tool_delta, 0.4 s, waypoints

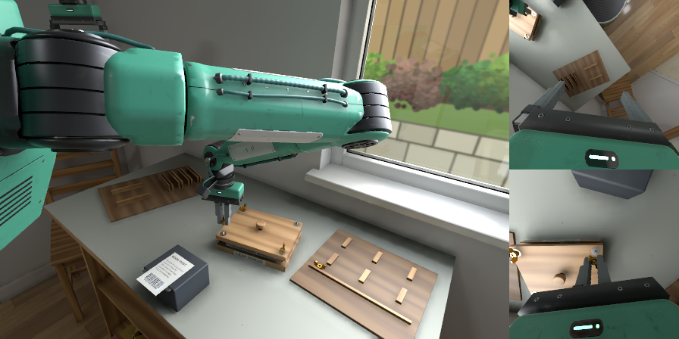R -83 505 682, 0 100 0, -97 0 25, 12. L -471 74 855, 0 100 0, -100 0 -1, 110. Base. Camera 614, 1 45 90, 100 -1 0

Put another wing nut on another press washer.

R500503502500500497488 L501499499500500500500 B500500500
